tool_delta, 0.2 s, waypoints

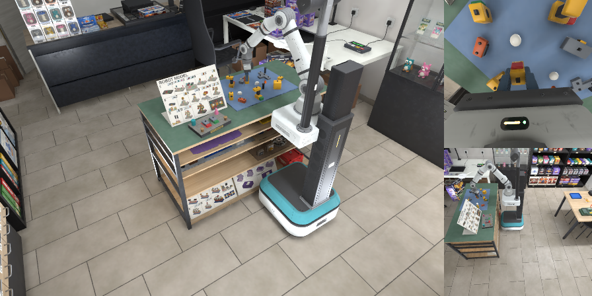R 136 990 1897, 1 100 1, -2 -1 100, 27. Base. Camera 1120, -3 65 76, 100 4 0

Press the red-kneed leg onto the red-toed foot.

R534455496500501471473 B500500500
